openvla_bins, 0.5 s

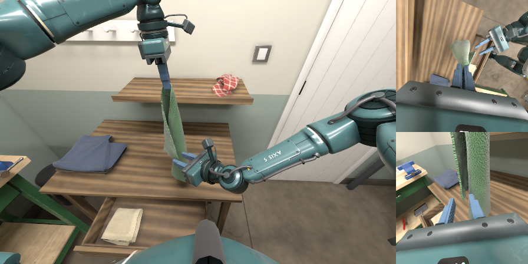R -60 94 514, -72 -13 68, 64 -49 59, 33. L -93 -141 438, 9 76 64, 4 64 -77, 3. Base. Head 3 40. Camera 1436, 0 -77 -64

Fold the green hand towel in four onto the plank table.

110 123 144 128 128 128 71 128 128 128 128 128 128 0 128 128 128 128 128
